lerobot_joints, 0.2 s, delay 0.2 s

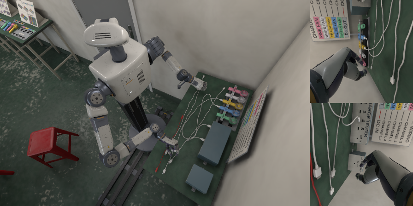R joints 39 32 -95 106 -30 -78 38, 486 -106 109, 62 -53 -57, 68 73 7, 12, tips 15 27 124, 15 66 125, 6 43 74, -10 40 66, -21 39 60. L joints -47 35 8 119 -37 -35 24, 325 477 107, 27 72 -64, -95 29 -7, 9, tips 15 -29 124, 15 -64 125, 6 -43 74, -10 -40 66, -21 -39 60. Torso joints 859. Base. Camera 647 -280 1214, -41 30 -86, 73 68 -11
{"right_j1.pos": 38.8, "right_j2.pos": 31.7, "right_j3.pos": -95.3, "right_j4.pos": 106.3, "right_j5.pos": -30.2, "right_j6.pos": -77.9, "right_j7.pos": 37.6, "right_grip.pos": 13, "right_thumb_x.pos": 15.1, "right_thumb_y.pos": 27.4, "right_thumb_z.pos": 124.0, "right_index_x.pos": 15.1, "right_index_y.pos": 66.1, "right_index_z.pos": 124.9, "right_middle_x.pos": 6.1, "right_middle_y.pos": 43.4, "right_middle_z.pos": 74.1, "right_ring_x.pos": -9.7, "right_ring_y.pos": 40.4, "right_ring_z.pos": 66.1, "right_little_x.pos": -20.9, "right_little_y.pos": 39.1, "right_little_z.pos": 59.9, "left_j1.pos": -47.1, "left_j2.pos": 35.1, "left_j3.pos": 7.8, "left_j4.pos": 118.5, "left_j5.pos": -37.3, "left_j6.pos": -35.4, "left_j7.pos": 24.0, "left_grip.pos": 10, "left_thumb_x.pos": 15.2, "left_thumb_y.pos": -29.3, "left_thumb_z.pos": 124.3, "left_index_x.pos": 15.4, "left_index_y.pos": -64.0, "left_index_z.pos": 125.2, "left_middle_x.pos": 6.3, "left_middle_y.pos": -43.4, "left_middle_z.pos": 74.0, "left_ring_x.pos": -9.7, "left_ring_y.pos": -40.3, "left_ring_z.pos": 66.1, "left_little_x.pos": -21.0, "left_little_y.pos": -38.9, "left_little_z.pos": 59.8, "t1.pos": 858.9, "forward.pos": 0.0, "left.pos": 0.0, "turn_left.pos": 0.0}

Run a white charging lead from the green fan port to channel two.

{"right_j1.pos": 36.2, "right_j2.pos": 32.8, "right_j3.pos": -90.8, "right_j4.pos": 104.9, "right_j5.pos": -27.4, "right_j6.pos": -88.7, "right_j7.pos": 41.8, "right_grip.pos": 13, "right_thumb_x.pos": 14.6, "right_thumb_y.pos": 26.7, "right_thumb_z.pos": 124.0, "right_index_x.pos": 14.9, "right_index_y.pos": 65.6, "right_index_z.pos": 124.8, "right_middle_x.pos": 5.7, "right_middle_y.pos": 43.7, "right_middle_z.pos": 73.8, "right_ring_x.pos": -9.8, "right_ring_y.pos": 40.5, "right_ring_z.pos": 65.9, "right_little_x.pos": -20.6, "right_little_y.pos": 39.1, "right_little_z.pos": 60.0, "left_j1.pos": -41.7, "left_j2.pos": 23.6, "left_j3.pos": 6.8, "left_j4.pos": 117.4, "left_j5.pos": -46.9, "left_j6.pos": -49.8, "left_j7.pos": 23.4, "left_grip.pos": 10, "left_thumb_x.pos": 14.8, "left_thumb_y.pos": -28.8, "left_thumb_z.pos": 124.6, "left_index_x.pos": 15.9, "left_index_y.pos": -63.7, "left_index_z.pos": 124.7, "left_middle_x.pos": 6.3, "left_middle_y.pos": -44.1, "left_middle_z.pos": 74.2, "left_ring_x.pos": -9.8, "left_ring_y.pos": -40.5, "left_ring_z.pos": 65.2, "left_little_x.pos": -20.8, "left_little_y.pos": -38.7, "left_little_z.pos": 59.9, "t1.pos": 858.9, "forward.pos": 0.0, "left.pos": 0.0, "turn_left.pos": 0.0}
